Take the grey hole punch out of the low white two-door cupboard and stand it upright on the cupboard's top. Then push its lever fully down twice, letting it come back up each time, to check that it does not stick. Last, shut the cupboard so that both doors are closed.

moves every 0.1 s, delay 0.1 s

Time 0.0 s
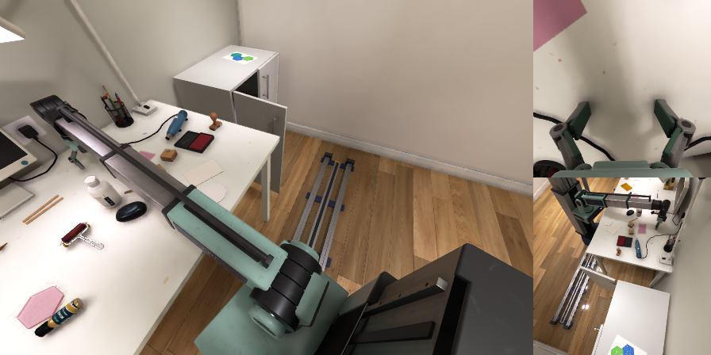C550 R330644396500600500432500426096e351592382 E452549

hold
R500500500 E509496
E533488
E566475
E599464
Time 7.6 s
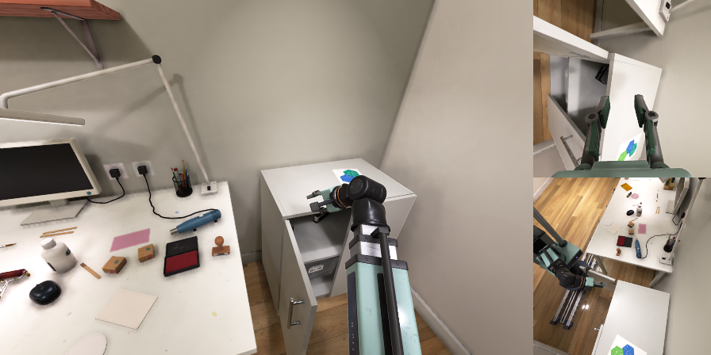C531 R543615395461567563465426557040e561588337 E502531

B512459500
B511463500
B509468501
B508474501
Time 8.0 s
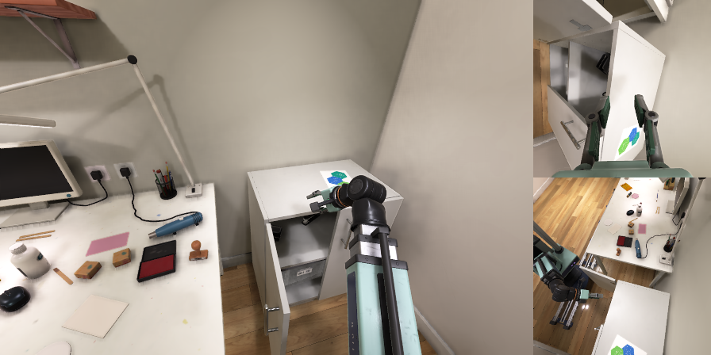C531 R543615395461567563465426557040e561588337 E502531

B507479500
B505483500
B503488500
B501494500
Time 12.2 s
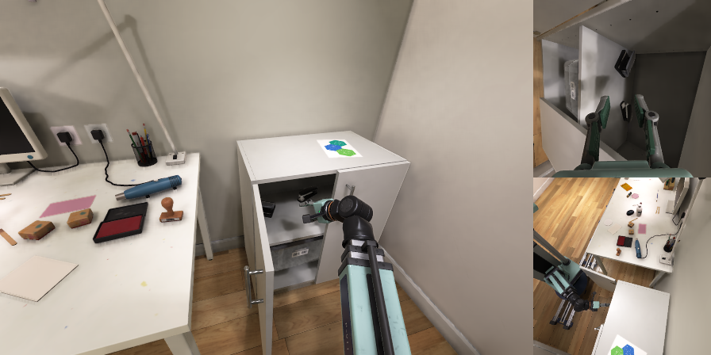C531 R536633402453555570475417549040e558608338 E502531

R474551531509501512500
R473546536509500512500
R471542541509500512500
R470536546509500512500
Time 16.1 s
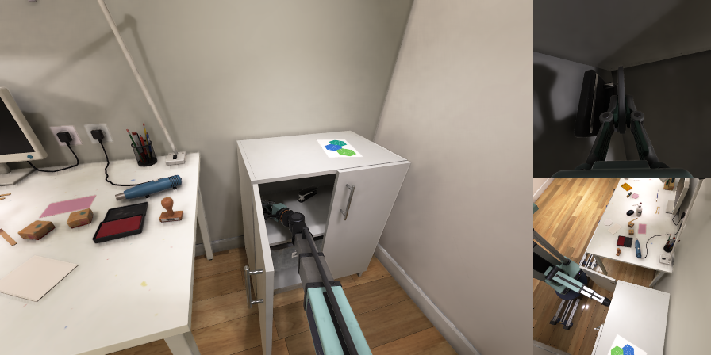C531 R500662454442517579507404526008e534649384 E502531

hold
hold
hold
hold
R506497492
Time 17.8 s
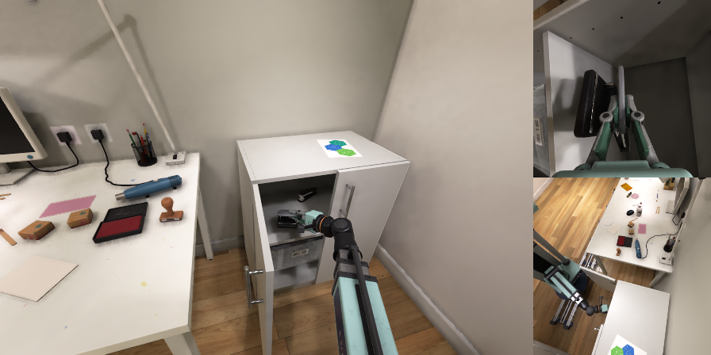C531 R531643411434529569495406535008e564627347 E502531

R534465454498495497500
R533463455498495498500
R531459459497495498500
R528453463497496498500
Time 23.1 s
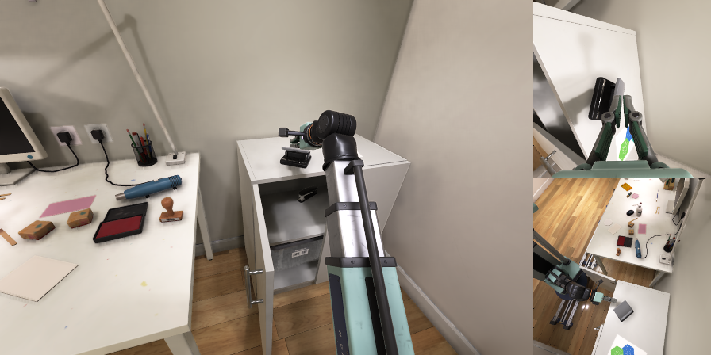C531 R525566418474555579500418557000e540548354 E502531

R501499518482507490500
R502501518482507490500
R501502518482507491500
R502504515483507492500
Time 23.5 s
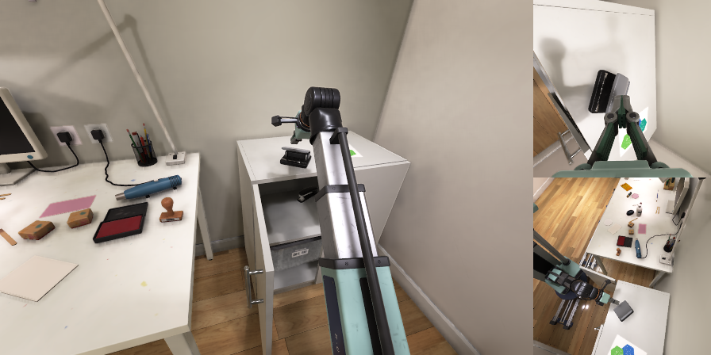C531 R526565424488574567497433574000e533538368 E502531

R501506512486506493500
R501511508
R500514506
R500512504499500499500
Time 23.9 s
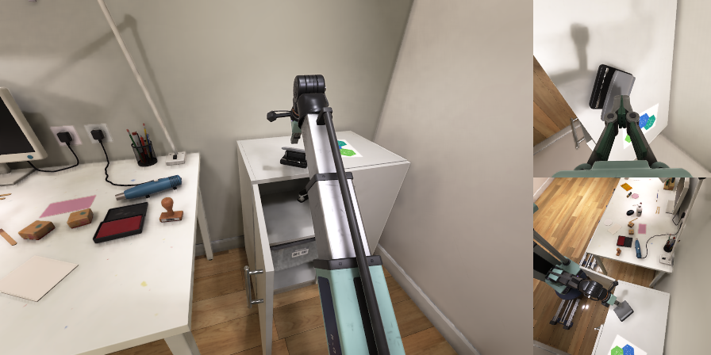C531 R526568428498583555497445583000e530536377 E502531

hold
hold
hold
R501507499499500500500
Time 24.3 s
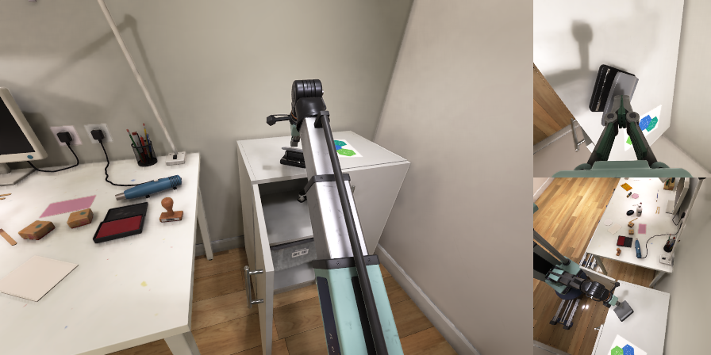C531 R526570429498583555497445583000e529538377 E502531

R502514499
R502521498
R501523498
R501528499499500500500
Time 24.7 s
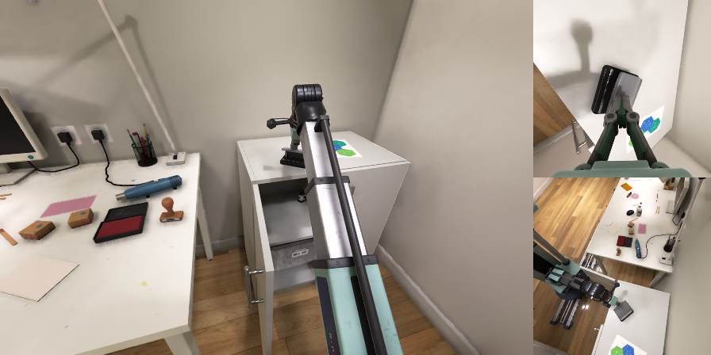C531 R526574428498583555497445583000e530541377 E502531

R501529500
R501529501
R502527502
R502525503
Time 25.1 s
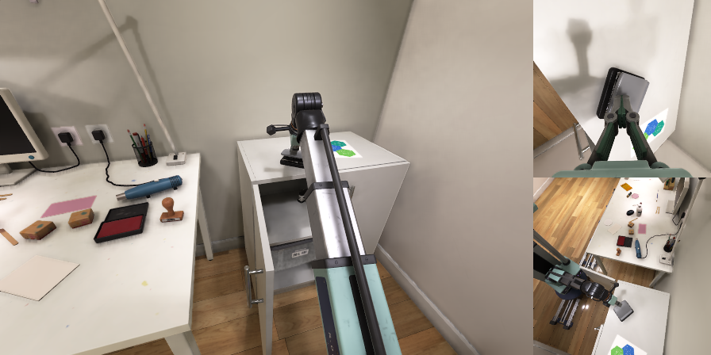C531 R526578428497583556497444583000e530545376 E502531

R502525503
hold
R500503503499500500510
R500503503499500500505
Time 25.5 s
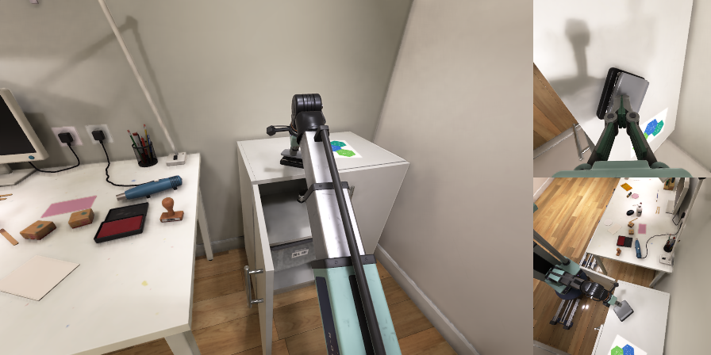C531 R526577427497583556497444583000e530545375 E502531

hold
R500510502
hold
hold
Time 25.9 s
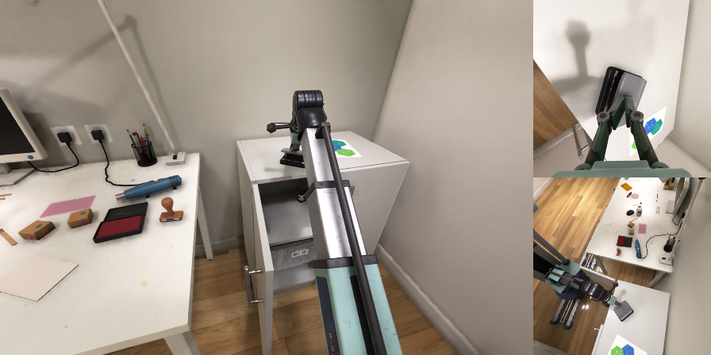C531 R526576427496582557497443582008e530543375 E502531

R499509502
R499508502
R499507502
R499506502
R500506501
R500506501
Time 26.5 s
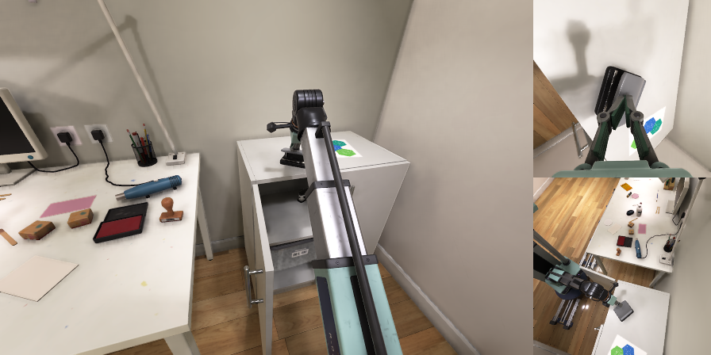C531 R526575427497582557497443582008e530543375 E502531

R500505501
hold
R499505500
hold
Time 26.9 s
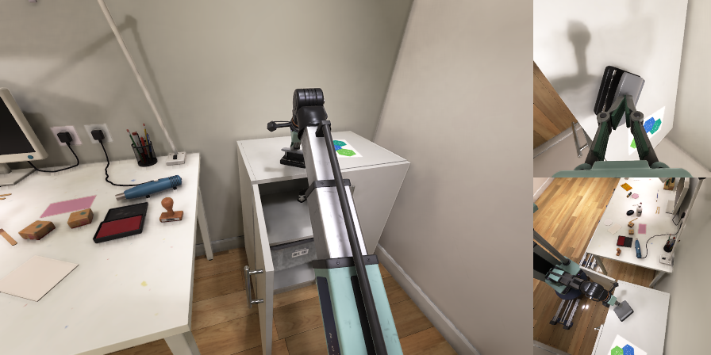C531 R526574427496582557497443582008e530542375 E502531

hold
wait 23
R500500502
R501495504498500499500
R501490505497500499500
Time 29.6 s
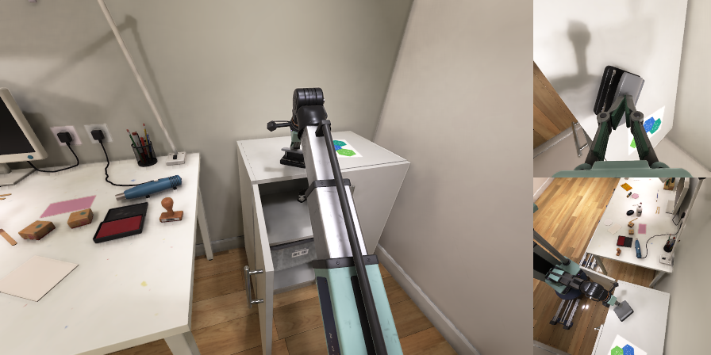C531 R526574427497582557497443582008e530542375 E502531

R501489505497500498500
R501489504
hold
hold
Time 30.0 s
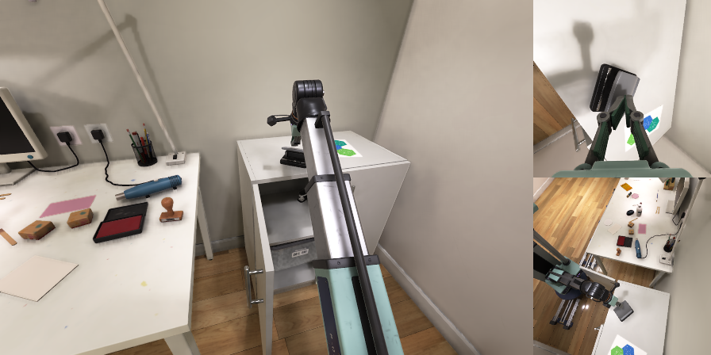C531 R527570429498584554496446584008e530537378 E502531

hold
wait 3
R500497500499500500525
R500493500497500500500
R500491501496500500500
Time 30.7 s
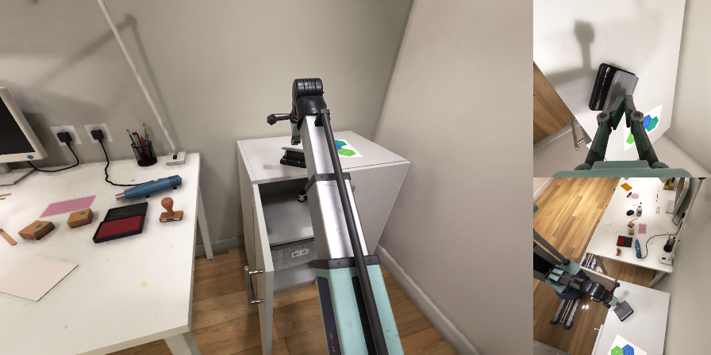C531 R527569429498585553496447584008e530536379 E502531

R501492501494500500500
R501495501494500500500
R501498500494500500463
R500502500494500500500
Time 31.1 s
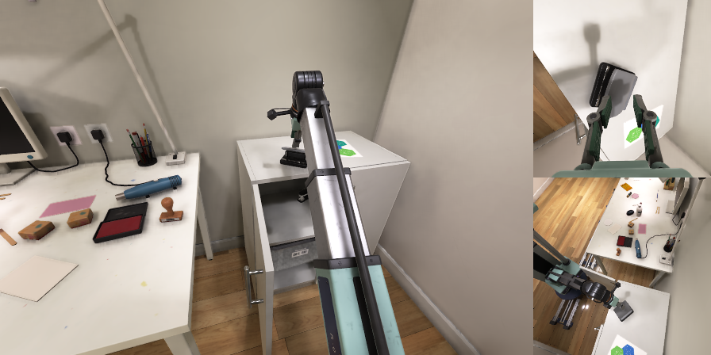C531 R527567429498587549496451587036e530532382 E502531

R500504500494500500500
R500506501495500500500
R500507501496500500500
R500507501
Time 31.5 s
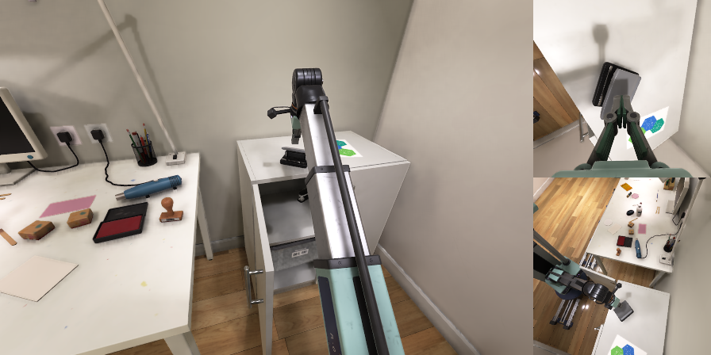C531 R527568429498591542496458591000e530532386 E502531

R500506500
hold
hold
hold
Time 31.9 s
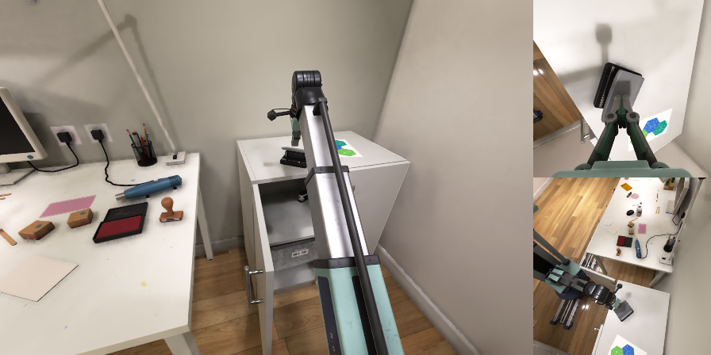C531 R527570429498591541496459591000e530533386 E502531

R500507500
R499514499
R499519499
R499520499
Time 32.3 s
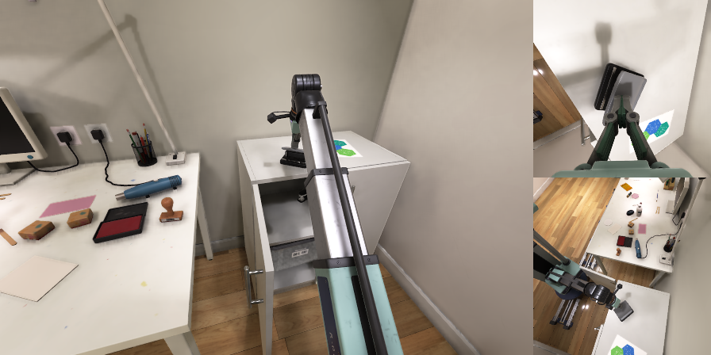C531 R527573429498591541496459591000e530536386 E502531

R499523499
R499525500
R500526501
R500526502
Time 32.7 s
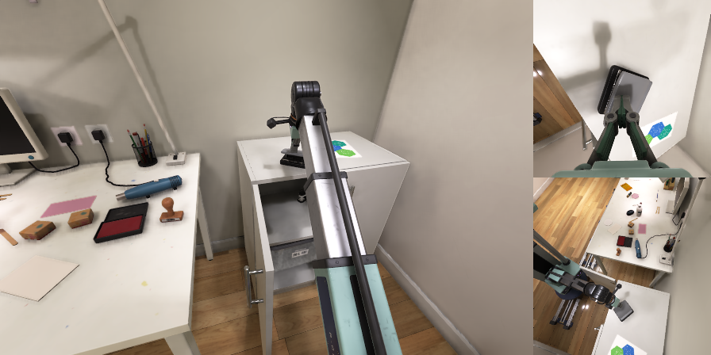C531 R526577428497591542497458591000e530539385 E502531

R500525503
R500524504
R500523504
hold
hold
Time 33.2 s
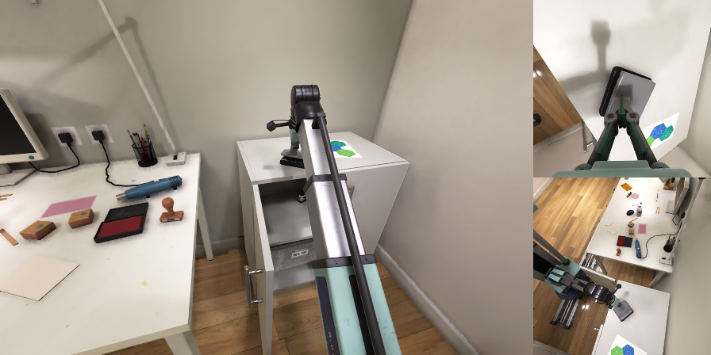C531 R526578428497591542497458591000e530541385 E502531

R501514504
R501504504
R502489504
R502479502
R498478495
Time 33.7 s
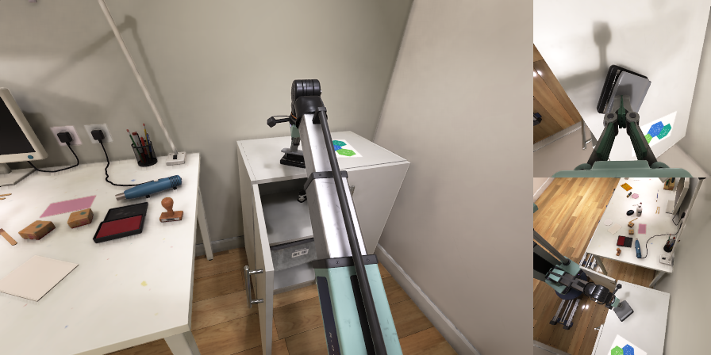C531 R527573429497591541496459591000e530535385 E502531

R493481487
R485489475501500500500
R478498465
R470506454502499500500
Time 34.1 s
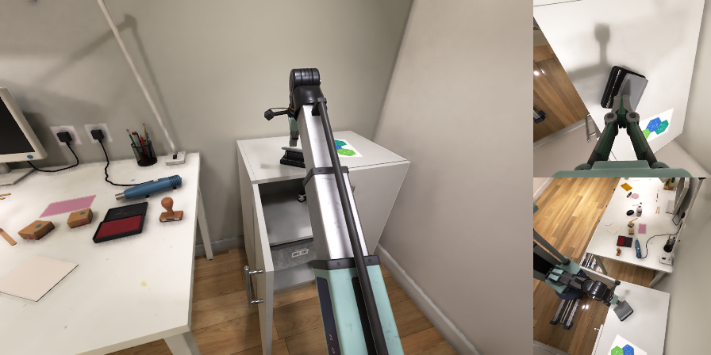C531 R524568423498591541496459591000e528532381 E502531

R466509449502499500500
R464510445503499500500
R464510444
R464511444502499500500
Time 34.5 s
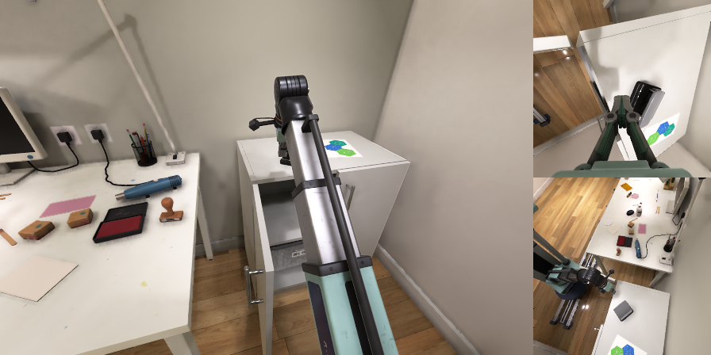C531 R510571403498590544495456590000e516537359 E502531

R465511445502499500500
R464510445502499501500
R464510445502499501500
R464510445502499501500
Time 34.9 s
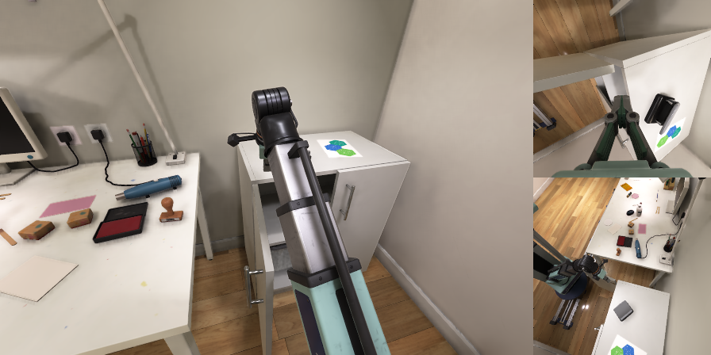C531 R498575384497588547495453588000e506542340 E502531

R465511445502499500500
R466515446502499500500
R469520450502499500500
R477529460
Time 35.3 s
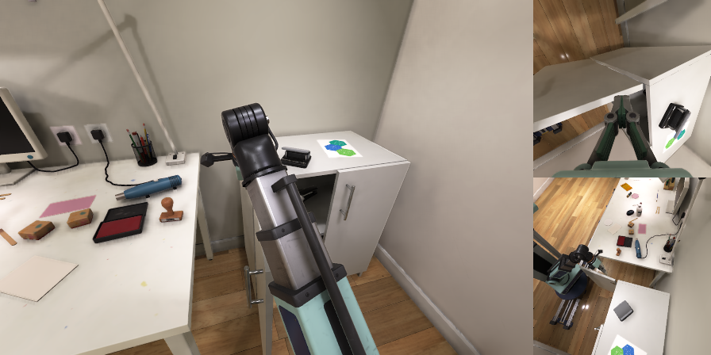C531 R486580365497587549494450587000e497548322 E502531

R485538471
R495543482
R502542490
R508534496
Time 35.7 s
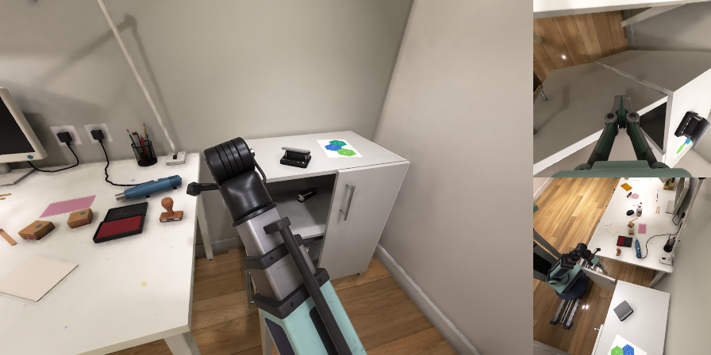C531 R483593357497587550493450586000e496561314 E502531

R511524499
R509513500
hold
hold
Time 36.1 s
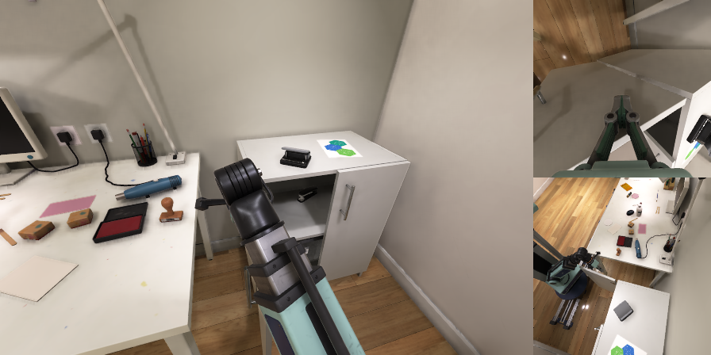C531 R486600357496587550494450586000e499566313 E502531

hold
R506500501
R512500502
R519501500
R524501498500499500500
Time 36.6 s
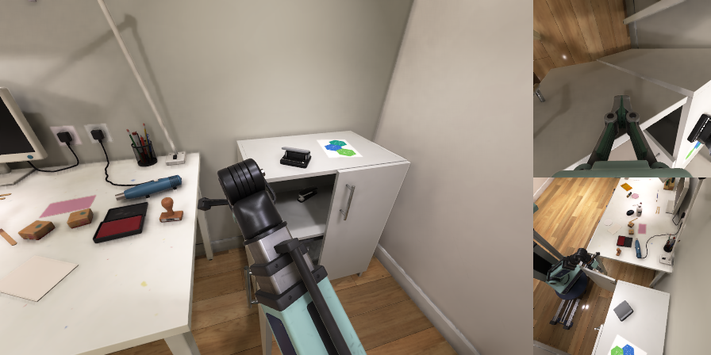C531 R488600357496587550493450587000e502567313 E502531

R529501496
R537500495500499500500
R543500497
R547500501500499500500
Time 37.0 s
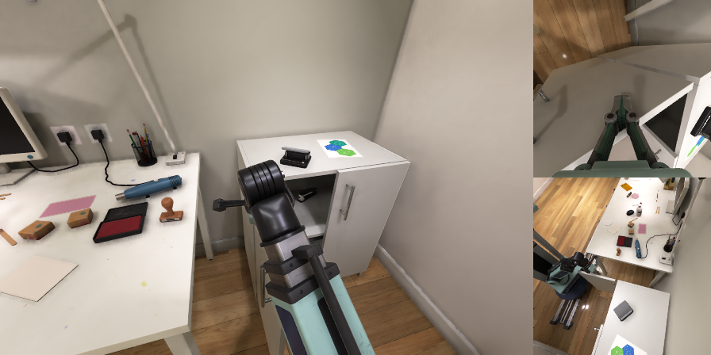C531 R498600356495587549492450586000e512567311 E502531

R549500508
R549500513500499499500
R548500518
R546500522501499499500
